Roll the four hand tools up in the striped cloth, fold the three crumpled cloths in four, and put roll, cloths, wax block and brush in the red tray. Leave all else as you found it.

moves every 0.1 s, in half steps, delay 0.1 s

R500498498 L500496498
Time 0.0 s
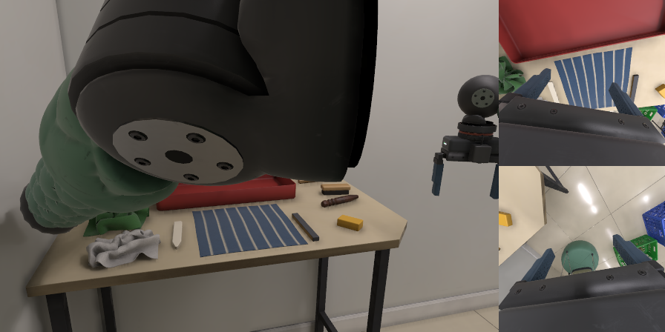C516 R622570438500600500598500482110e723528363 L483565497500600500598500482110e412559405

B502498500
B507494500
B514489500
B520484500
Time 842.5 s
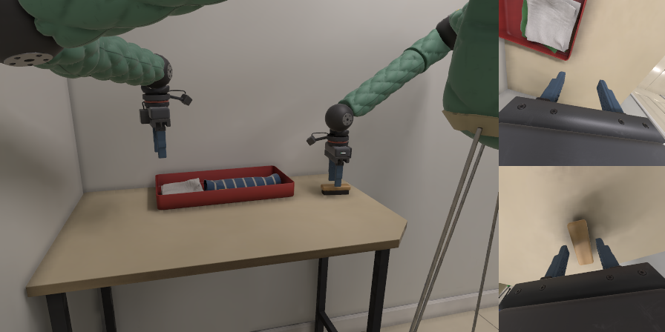C516 R573596531500600500492500600052e675472563 L441558487499600501537501407060e436483361

R503518496
R502514498500500500497
R502512500
R502512498
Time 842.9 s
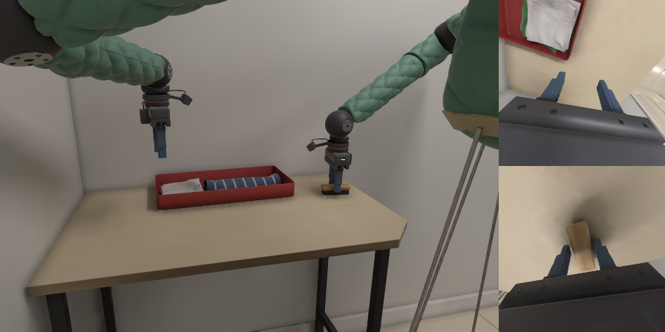C516 R573600531500600500492500600045e674475562 L441557487499600501537501407060e436483361

R500506498
R500500498
hold
R502496498500500500495
hold
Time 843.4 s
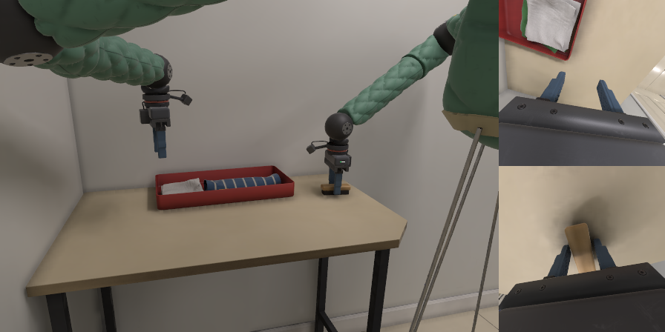C516 R573601531500600500492500600045e674475562 L441558487499600501537501407060e436483361

hold
R500498498500500500495
hold
R502498498500500500495
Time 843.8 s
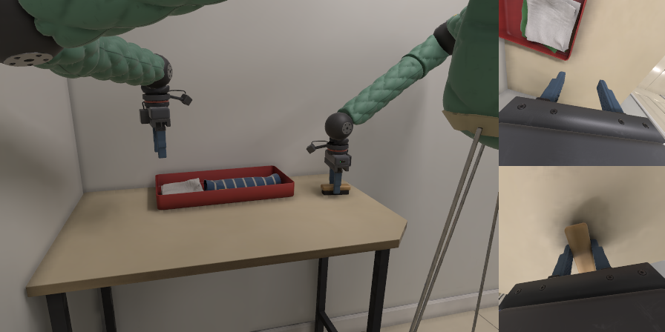C516 R573601531500600500492500600035e674475562 L441557487499600501537501407060e436483361

hold
R502498498500500500495
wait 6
R500492498
R500486498e483492503
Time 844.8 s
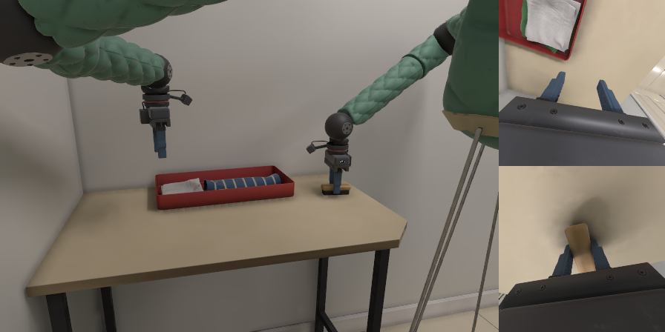C516 R573601531500600500492500600033e674475562 L441558487499600501537501407060e436483361

R498480500e487488504
R496476499500498500500
R496474499
R496472499
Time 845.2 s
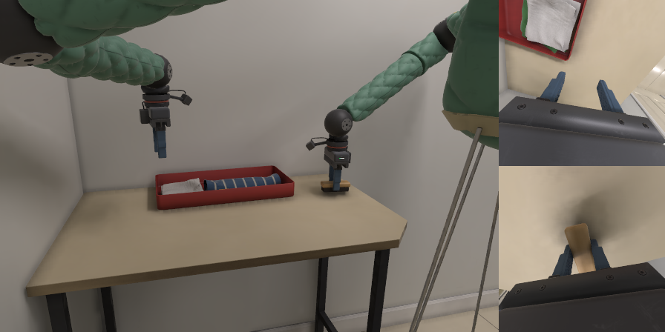C516 R573597531500600500491500600033e674472563 L441557487499600501537501407060e436483361

R498474500
R496474497
R496474497
R496474499500498500500
